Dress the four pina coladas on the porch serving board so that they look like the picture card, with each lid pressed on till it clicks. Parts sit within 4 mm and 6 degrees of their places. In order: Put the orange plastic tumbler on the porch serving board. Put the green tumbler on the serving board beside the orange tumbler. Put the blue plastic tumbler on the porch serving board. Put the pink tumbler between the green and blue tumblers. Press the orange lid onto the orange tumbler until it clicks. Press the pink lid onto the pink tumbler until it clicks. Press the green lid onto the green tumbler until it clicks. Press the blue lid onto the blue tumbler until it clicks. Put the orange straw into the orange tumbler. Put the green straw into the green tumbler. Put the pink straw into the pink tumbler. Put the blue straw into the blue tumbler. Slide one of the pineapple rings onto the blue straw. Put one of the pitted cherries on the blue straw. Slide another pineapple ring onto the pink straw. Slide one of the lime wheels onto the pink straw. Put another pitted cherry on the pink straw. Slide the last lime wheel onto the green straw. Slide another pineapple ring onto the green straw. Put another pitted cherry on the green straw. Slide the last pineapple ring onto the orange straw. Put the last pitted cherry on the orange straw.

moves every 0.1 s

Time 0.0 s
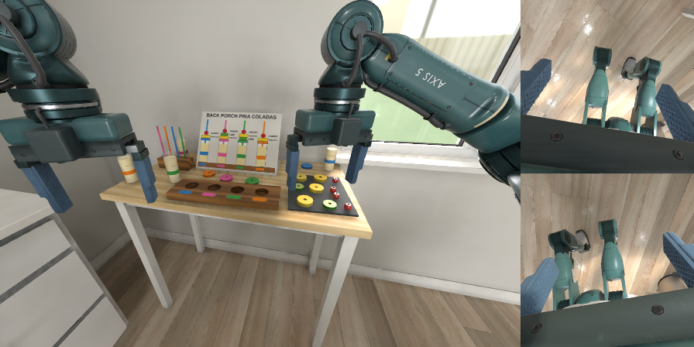C526 R530540320500600500598500521110e596519306 L445540305500600501598500520110e389519266 E488527

hold
R500498500 L500498500
R500492500e500493500 L500492500e500493500
R500485500e500485500 L500485500e500485500
R500479500e500479500 L500479500e500479500
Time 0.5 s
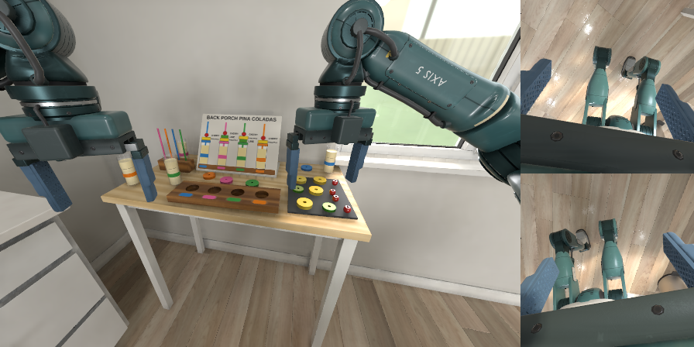C526 R530540320500600500598501521110e596520306 L445539305500600501598500520110e389520266 E488527

R500475500e499477500 L500475500e501477500
R500476500e499478500 L500476500e501478500
R500479500e500480500 L500479500e500480500
R500479500e500480500 L500479500e500480500
R500481500e500480500 L500481500e500480500
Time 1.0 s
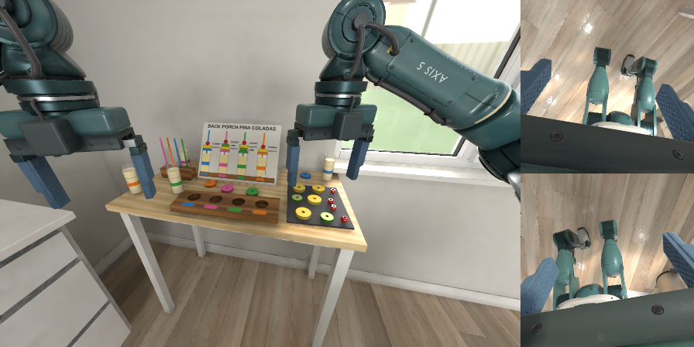C526 R530538320500600500598500521110e596519306 L445538305500600501598500520110e389519266 E488527

R500481500e500480500 L500481500e500480500
R500481500e500480500 L500481500e500480500
R500480500e500480500 L500480500e500480500
R500481500e500480500 L500480500e500480500
R500482500e501481500 L500482500e500481500
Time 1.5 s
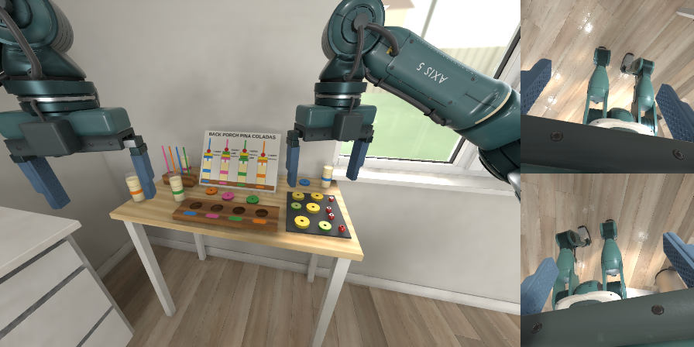C526 R530539320500600500598500521110e596519306 L445538305500600501598500520110e389519266 E488527

R500486500e502483500 L500486500e498483500
R500492500e502489500 L500493500e498489500
hold
hold
L500499500
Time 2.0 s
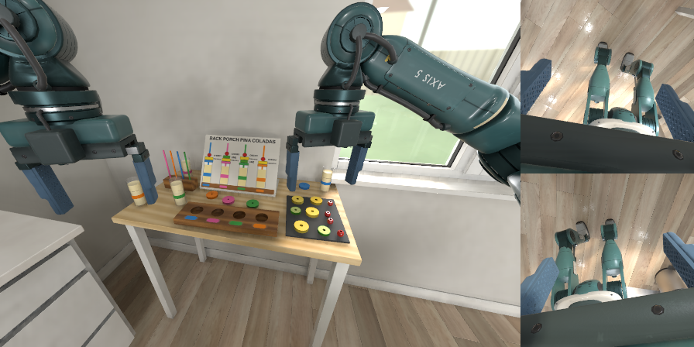C526 R530541320500600500598501521110e597519306 L445541305500600501598500520110e389519266 E488527

hold
hold
B503501499
B508504495
B516508490
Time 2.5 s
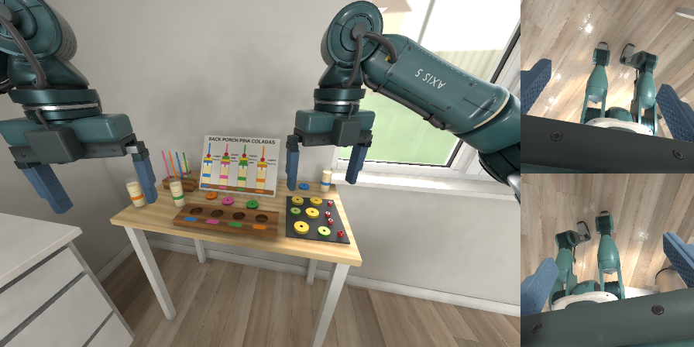C526 R530540320499600500598501521110e596519306 L445540305500600501598500520110e389519266 E488527

B525512486
B533516483
B539519479
B545522474
B551524471
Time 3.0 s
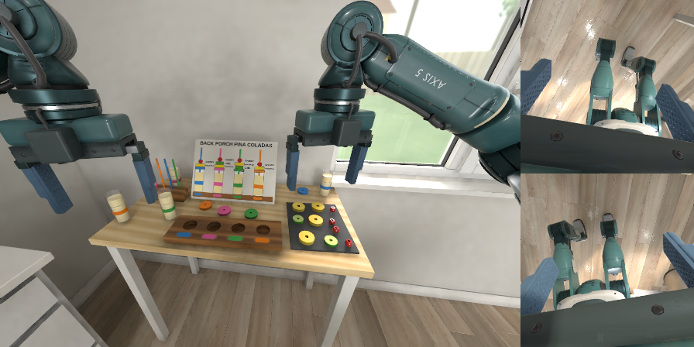C526 R530540320499600500598501521110e597519305 L445540305500600501598500520110e390519263 E488527

B556526469
B559528468
B561529466
B563529465
B564529464
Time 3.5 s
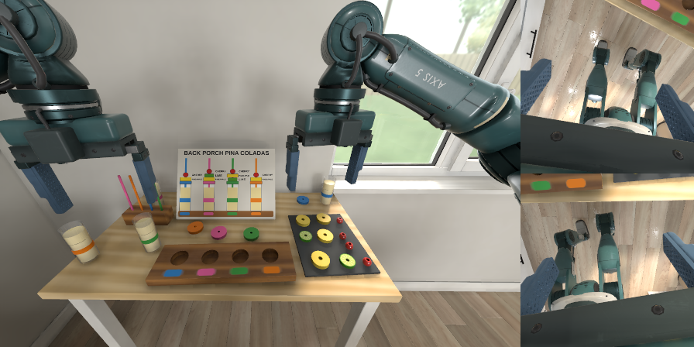C526 R530540320500600500598500521110e598519304 L445540305500600501598500520110e391519262 E488527

B564530464
B562529465
B560528467
B557526469
B552524471
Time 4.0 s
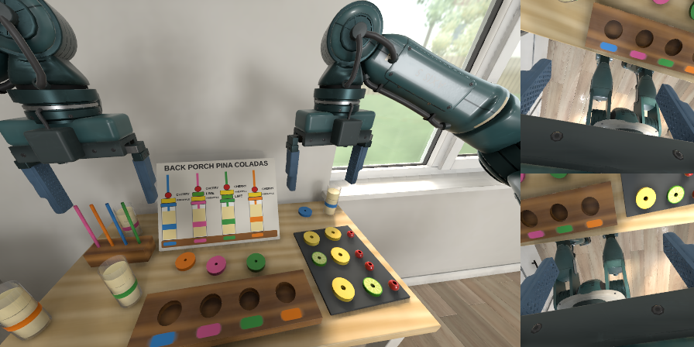C526 R530541320500600500598500521110e598519304 L445540305500600500598500520110e390519262 E488527

B546522474
B540520477
B534517481
B527513485
B519509489
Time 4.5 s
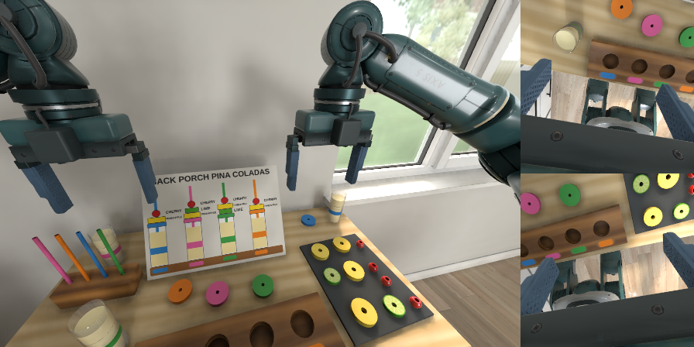C526 R530541320500600500598500521110e597519305 L445540305500600500598499520110e389519265 E488527

B511506493
hold
hold
hold
hold
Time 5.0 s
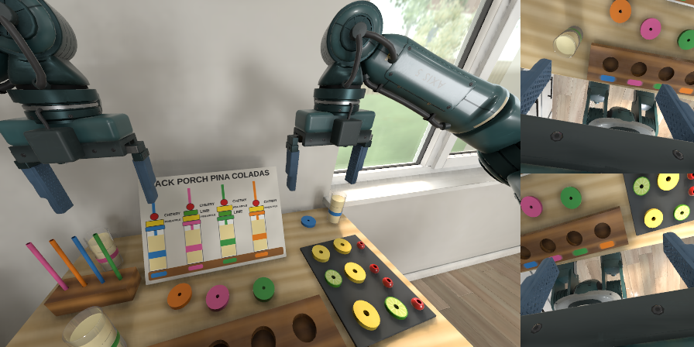C526 R530540320500600500598501521110e596519306 L445540305500600501598500520110e389519266 E488527

hold
hold
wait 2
E506512
E519538
E533567
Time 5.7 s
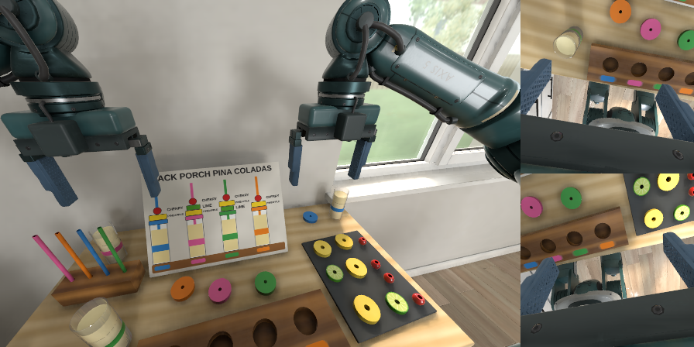C529 R532539320500600500598500519110e598518304 L447539306500600501598500518110e390518269 E490529

E542584
E539579
E527553
hold
hold
